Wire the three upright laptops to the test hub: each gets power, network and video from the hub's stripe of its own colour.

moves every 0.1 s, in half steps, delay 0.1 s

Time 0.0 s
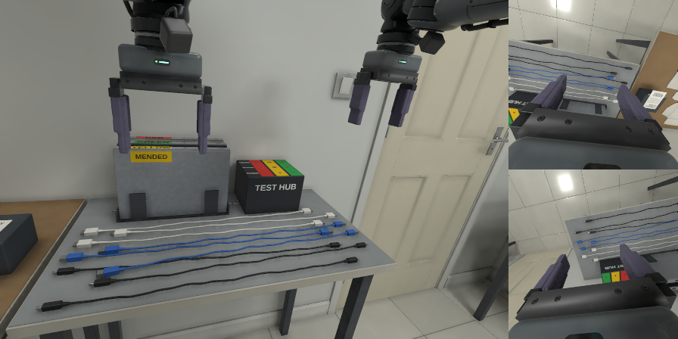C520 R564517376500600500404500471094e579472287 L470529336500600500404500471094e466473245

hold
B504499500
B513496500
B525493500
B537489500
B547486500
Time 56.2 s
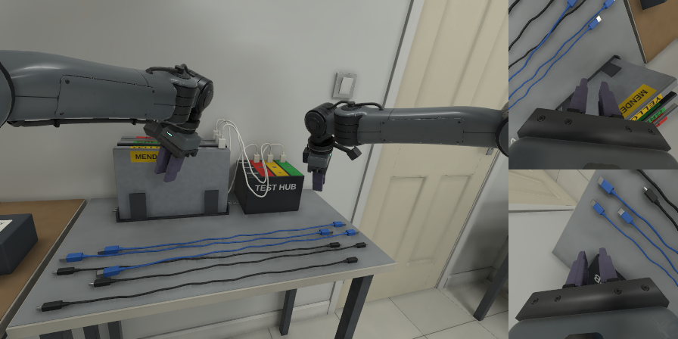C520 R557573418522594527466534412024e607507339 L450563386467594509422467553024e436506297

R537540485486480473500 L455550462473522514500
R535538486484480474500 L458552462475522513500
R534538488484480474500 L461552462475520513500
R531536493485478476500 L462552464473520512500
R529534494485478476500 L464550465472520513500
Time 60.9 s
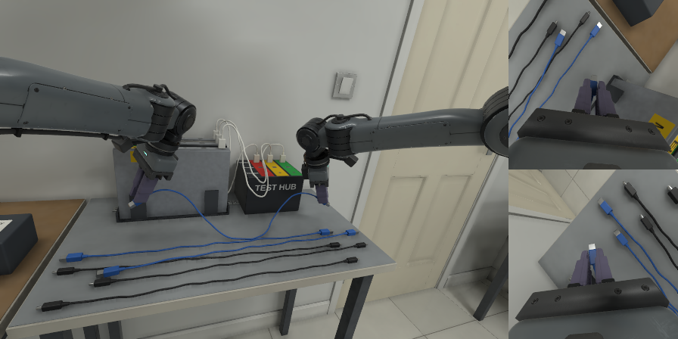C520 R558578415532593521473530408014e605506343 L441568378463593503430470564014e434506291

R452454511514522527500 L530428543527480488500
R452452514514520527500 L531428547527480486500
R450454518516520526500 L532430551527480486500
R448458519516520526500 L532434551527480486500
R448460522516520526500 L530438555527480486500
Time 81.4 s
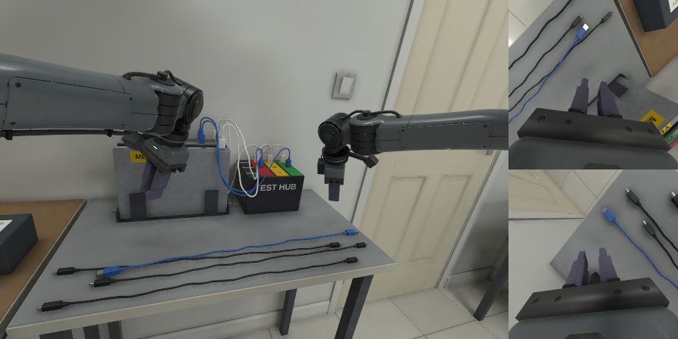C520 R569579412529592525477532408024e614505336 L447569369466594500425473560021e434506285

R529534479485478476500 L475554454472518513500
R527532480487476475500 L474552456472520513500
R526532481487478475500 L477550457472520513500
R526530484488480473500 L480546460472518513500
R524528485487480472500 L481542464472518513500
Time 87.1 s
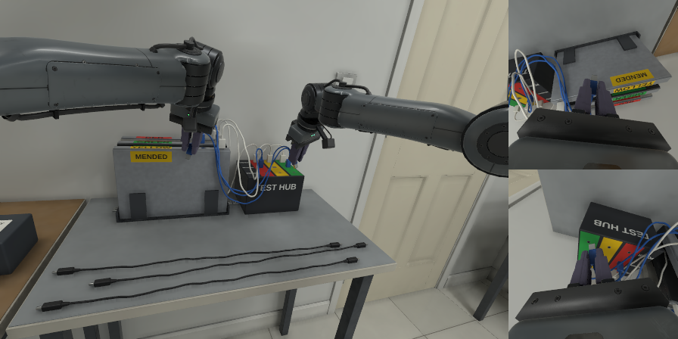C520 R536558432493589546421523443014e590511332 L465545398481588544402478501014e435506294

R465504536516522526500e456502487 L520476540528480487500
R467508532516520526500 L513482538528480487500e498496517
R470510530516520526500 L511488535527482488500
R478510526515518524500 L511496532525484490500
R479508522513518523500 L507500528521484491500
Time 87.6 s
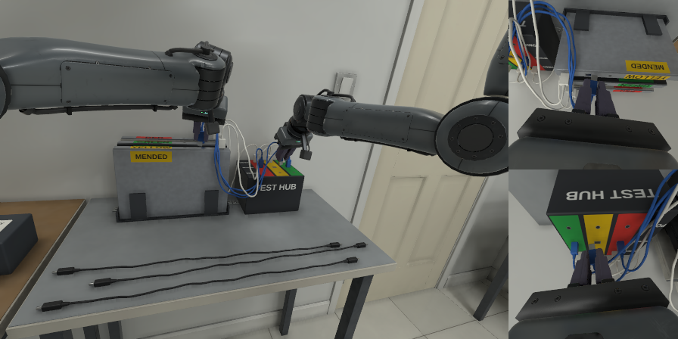C520 R527560442483578561408509462014e578511329 L469540409481576562403493479014e434505300

R486506514510514518500 L504502520515488493500
R492502509507508512500 L502504512510494497500
L501502504506498498500
R498500501501502502500
hold
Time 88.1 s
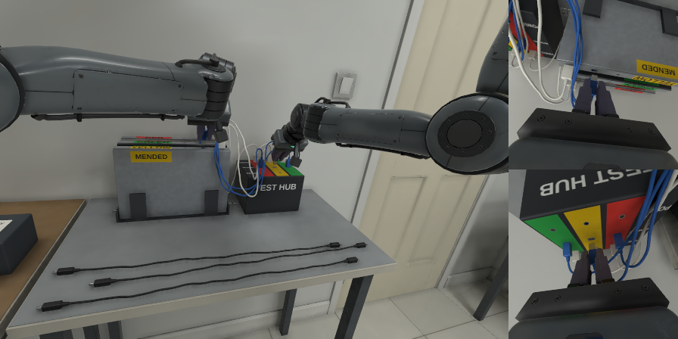C520 R525561445480571568404500471014e573511326 L470541413479570568404500471014e436505301

L498500501
hold
hold
R500504500500500503500 L501504502502498499500
R500508500 L504508502
R500510500501498502500 L503510500502500499500
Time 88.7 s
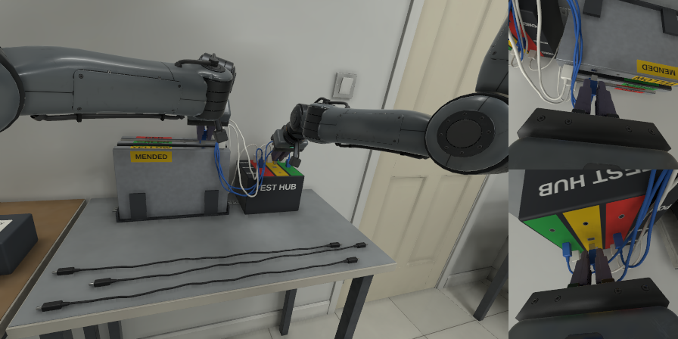C520 R524561445479571568404499471014e573511326 L470541413479570568404501470014e437506301

R500510500 L501510502
R500512500 L500512500
R500512500 L500512500
R500514500 L500516500
R500520500 L502520499
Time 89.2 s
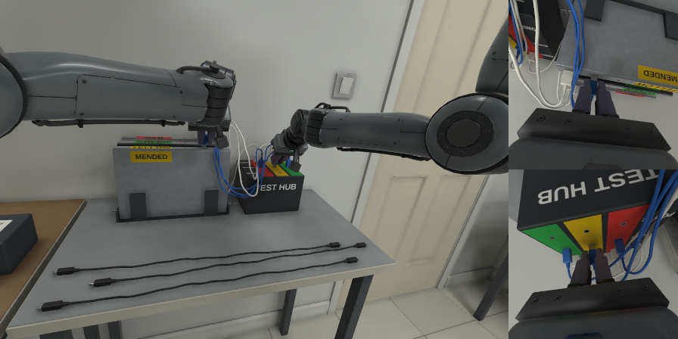C520 R524564445478570568404499470014e573511326 L470544413480570569404501470014e438506300

R502526496 L503526495499500498500
R502530493 L504530492
R504532492 L504530489
R502530490 L504528489
L504530489
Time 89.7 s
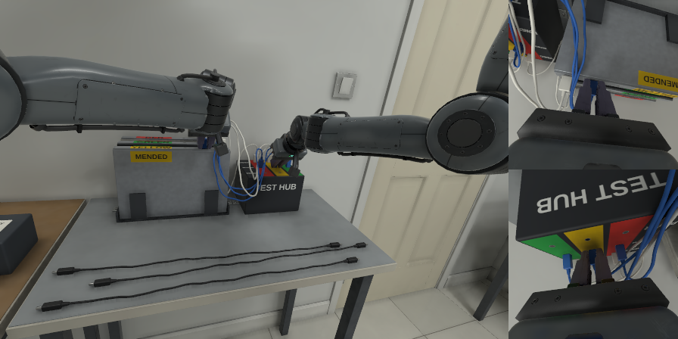C520 R524567445478569569404499471014e574511325 L470547413479568570405502470014e439506298

R502528490 L502528490
R502520493 L502518493
R500510497 L502510496
R500504500 L502502499
R500498500 L500498500
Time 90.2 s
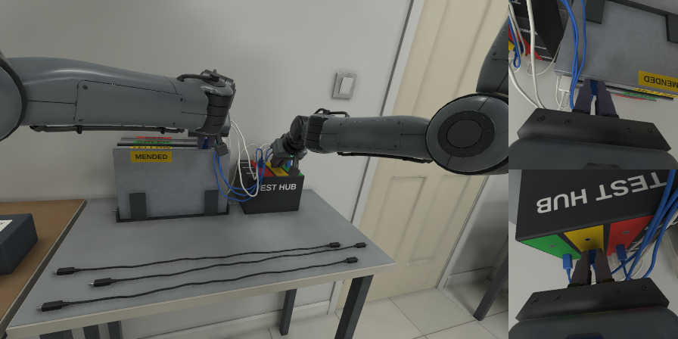C520 R524567445478569569404499471014e574511326 L470547413479568570405502470014e439507299

hold
hold
R500498500500500500510 L500498500500500500510
hold
hold
hold
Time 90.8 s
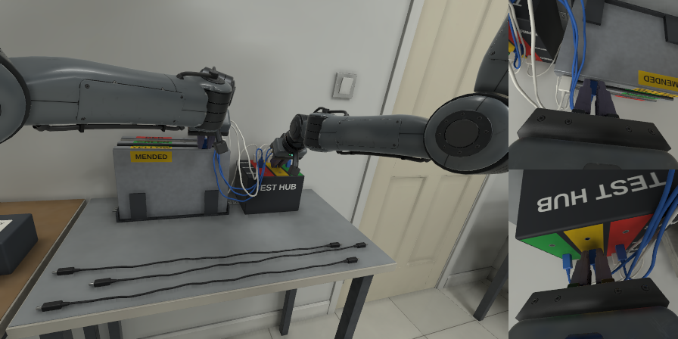C520 R524567445478570568404499470014e573511327 L470547413480570568404502470014e439507299

hold
hold
R502500499499498498500 L500500497498502501500
R505498488492490491500 L500500487489508506500
R512494474486482480500 L498498476477516513500
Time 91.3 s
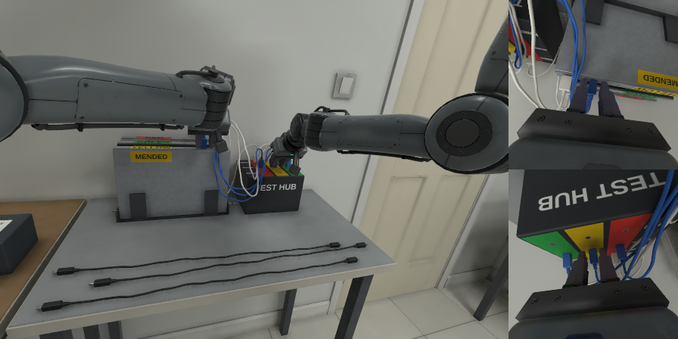C520 R525566444478572566405501467024e574511327 L470546412480572567404499473024e438506299

R519490463485478476500 L490496466473520517500
R524488457485478476500 L485496460474520516500
R526492447484478474500 L477500454474520516500
R529494445484478474496 L472502450472520516496
R532498445484478474500 L466504450473520514500
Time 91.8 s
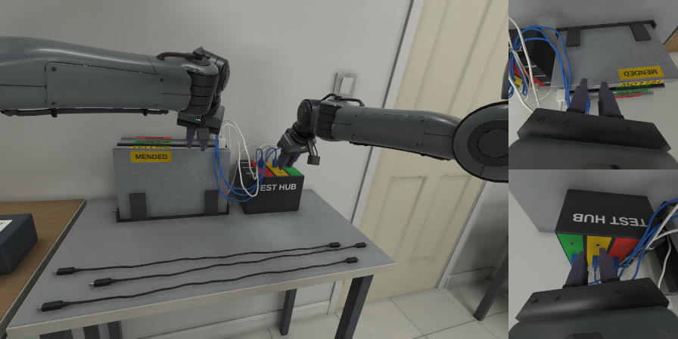C520 R531563431485585550417516447024e585512325 L465546401479584551402479495024e432504296

R534502444484478474500 L462506451473520514500
R532508442485478476500 L459510451473520514500
R532514445487478475500 L456514450473520514500
R533518446486478473500 L455520449473520514500
R533520449486480473500 L454524450473520514500
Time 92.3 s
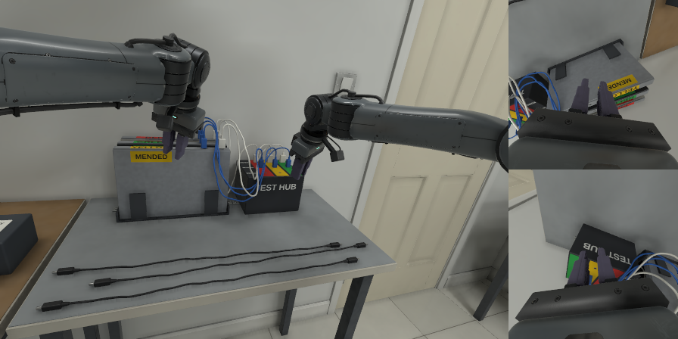C520 R540565417496593537433526430020e597511325 L455548388476591534407469518020e432505288

R530524452486480473500 L453528453473522514500
R530526455484480474500 L452532454473522514500
R530528457484478474500 L453538453473520514500
R529528460487478475500 L453542453473520514500
R528530464487478475500 L455546454475522513500
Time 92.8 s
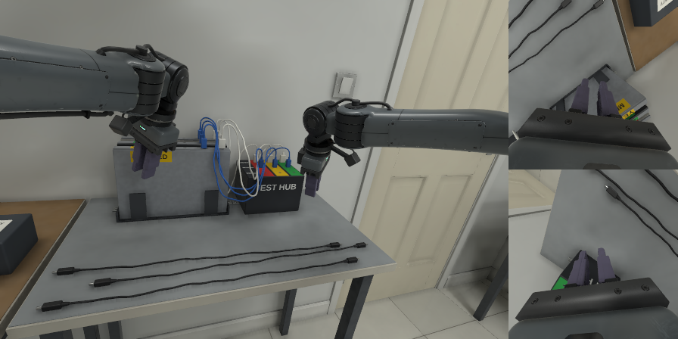C520 R548572404514596525456529415020e607508331 L442557375469594516418465545020e431504281

R526532466486480473500 L456548456475522513500
R524532467486480473500 L455552454473522514500
R527532470487478475500 L454554457473522514500
R527532473487478475500 L457558458473520514500
R524532472486480473500 L462558457475520513500
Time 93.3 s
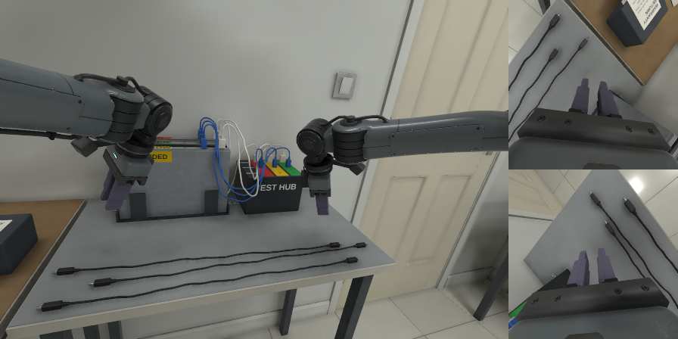C520 R557582394535592518484525404020e611505339 L429573361457590499436470571020e425501278

R522530477486480473500 L461556459475520513500
R521530478487478475500 L464554462473520514500
R522528479487478475500 L466552466472522513500
R520524483487480475500 L469546469473522512500
R514520486486480473500 L473540470475522513500
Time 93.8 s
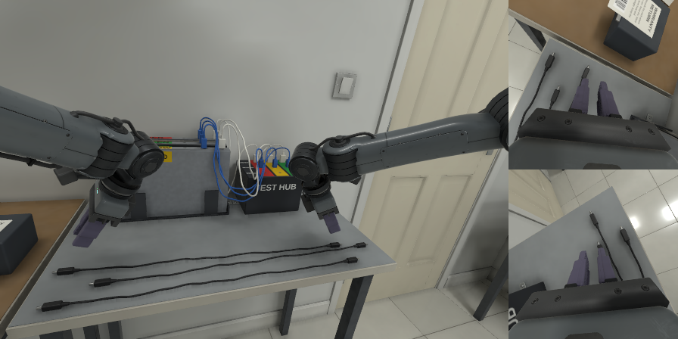C520 R562589389553583516507514401020e608505344 L419587352445583488454482587020e421500283

R514516489487480475500 L478532477475522513500
R511510494489480478500 L484520484473520514500
R507506496492484481500 L492512491475518513500
R504502499495492488500 L496506495485512507500
R502500499 L496500498
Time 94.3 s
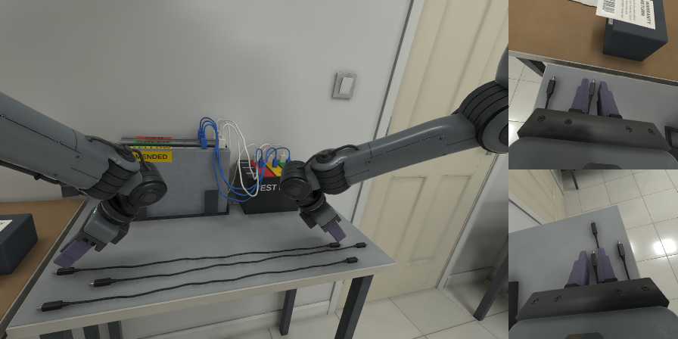C520 R565592387567572518525501403020e601505349 L415593347432571481473500596020e421499292

hold
hold
hold
hold
R498506501 L500506500
R498514501499500498500 L500512500500502500500
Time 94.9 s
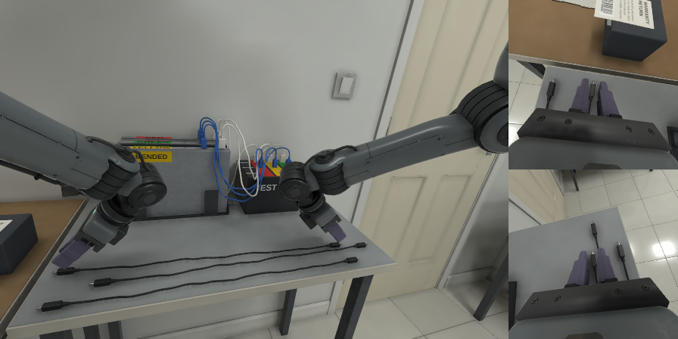C520 R565592386567572518525500403020e601505349 L414593347432571481473500596020e421499292

R497520503 L501516502
R498522501499498498500 L498518501500502500500
R500522500 L500518503
R500518500502500499500 L500518500
R498512501 L500514500
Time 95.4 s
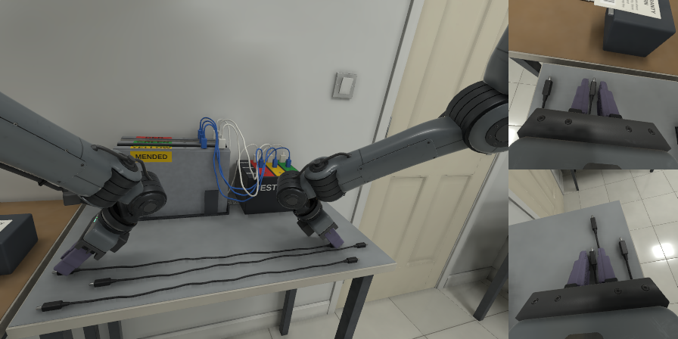C520 R565598387568571518526499404020e596506350 L414598347432571482475500597020e422500295

R498510501500500500500 L500510500
hold
hold
hold
R500504500500500500480 L500500500500500500480
hold
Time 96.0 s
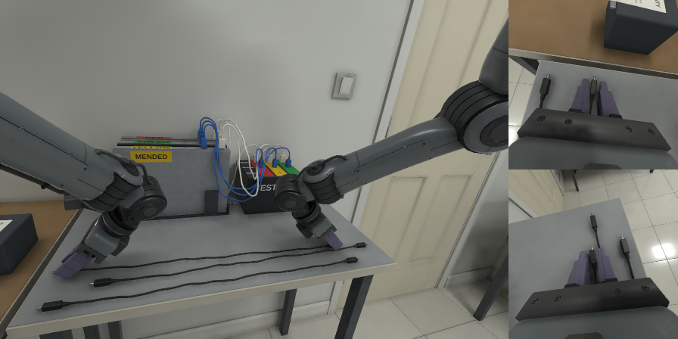C520 R565599387568571518526499403020e594506350 L414600347432571482475500597020e423500296

hold
hold
hold
hold
hold
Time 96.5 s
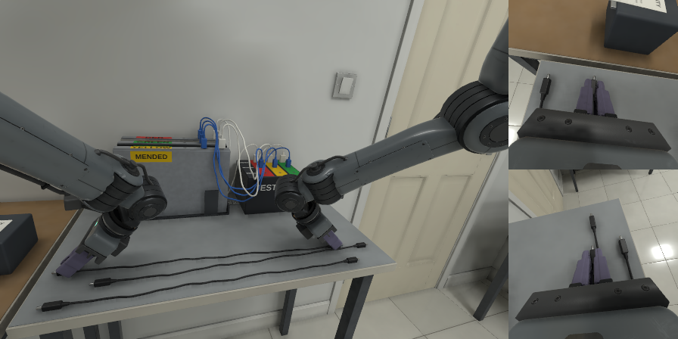C520 R565599386569570517526498403010e594506350 L414600347432571482475500597010e423500296

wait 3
R494496508509508514500 L505490506511492494500
R488488510515518524500 L512480511522482489500
R483480511516522528500 L516470516525478487500
R482474510514522527500 L519462520527478486500
R479470512514520527500 L523456525527478486500
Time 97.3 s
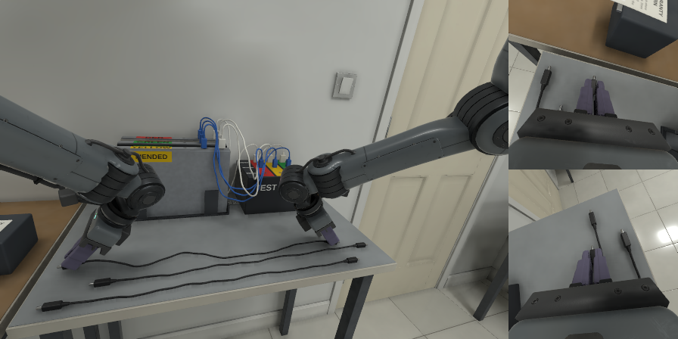C520 R562597388560578516515510402010e600506348 L417596349439577485464490593010e422500290

R474468516514520527500 L524450529527480488500
R474466519515520524500 L525444531527480488500
R473466520515522524500 L528440534527480486500
R471466519514522527500 L529438535526480484500
R470464520514520527500 L531436537526480484500
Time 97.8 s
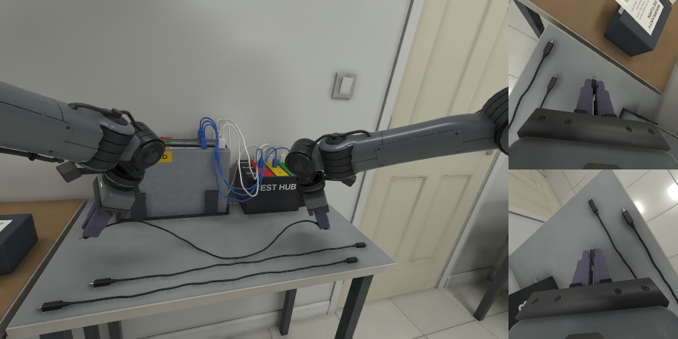C520 R555587393540590518488525404010e607506342 L425579358454589497442473577010e424501278

R469462523516520526500 L530434540526480484500
R468462524516520526500 L530432543526478484500
R468464524513520525500 L531432547526478484500
R468464527514522527500 L531434550525478487500
R465464529514522527500 L529434554525478487500
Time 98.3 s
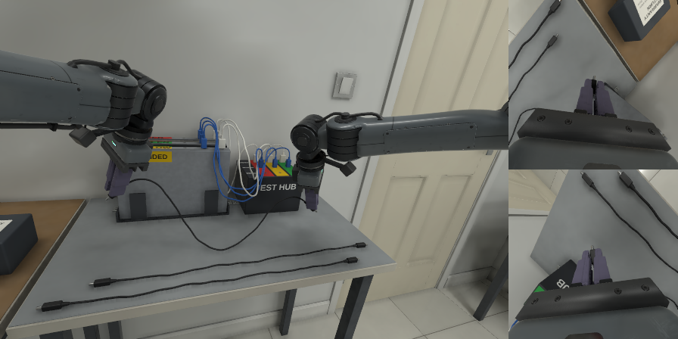C520 R547577399523594524465531412010e609506339 L432563369466594510425467558010e432504275

R463464531514520527500 L528434560524478485500
R463466531516520526500 L528438565524478485500
R463468531516520526500 L529444570525478487500
R463470533514520527500 L526448575527478486500
R461472535514520527500e474510485 L524454579527478486500
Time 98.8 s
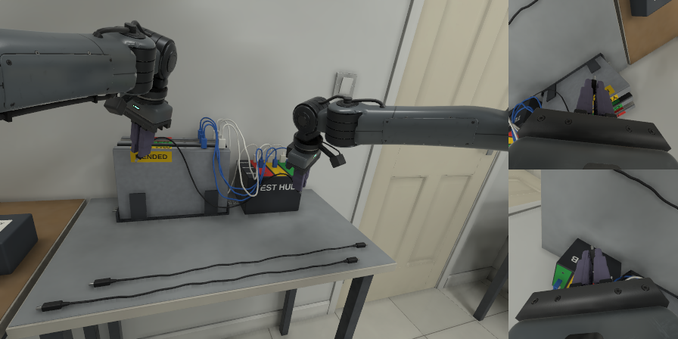C520 R536567408503593536438530427010e606508334 L441544388476593527410468529010e441508286

R461474537516520526500 L525466583525478487500
R461476537516522526500 L521476589527478488500
R462480539514522527500 L520488593528478487500
R464484538514520527500 L518500591528480487500
R465492536514520527500 L516510588527480486500e541502544
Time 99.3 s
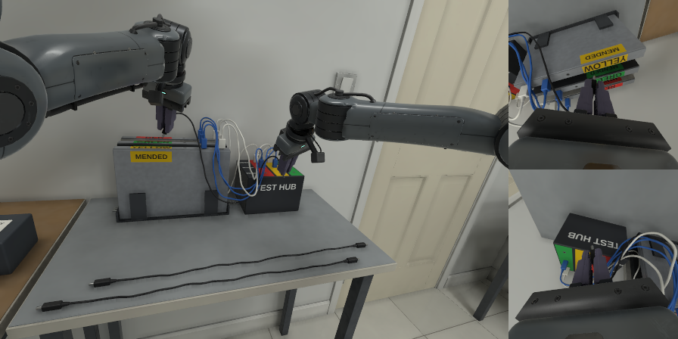C520 R525560418489586549418520446010e597510332 L447537412480587546403476502010e445508301

R468498537514520527500 L513514585527480486500e550502539
R473502533514520527500 L513518575527480486500
R476506528515520524500 L508518563527480486500
R483506520513518523500 L506514545527480486500
R490504513511516520500 L502510527524482488500
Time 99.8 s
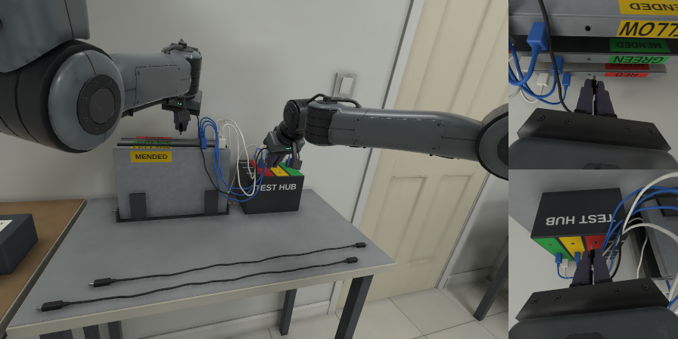C520 R518561427481576562407507463010e590511328 L450540431481577561402491481010e455508309

R497502505507510512500 L500508513514488491500
R497500503
L500500503503498500500
R500500500498500501500
hold
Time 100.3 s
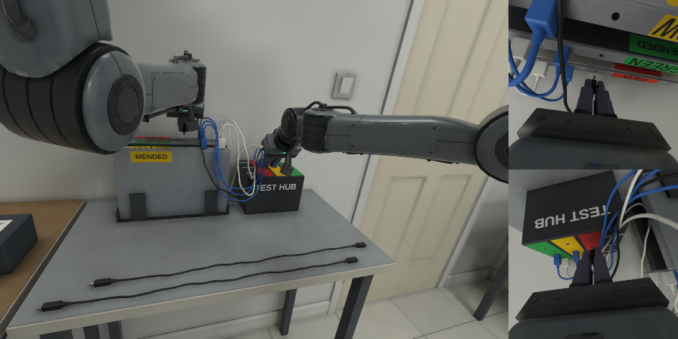C520 R516561429479570568404500471010e588511326 L451541435479570568404500471010e460509309

R499500498500500500500
hold
hold
R500504500499500498500 L500504500
R500510500 L498506501499502498500
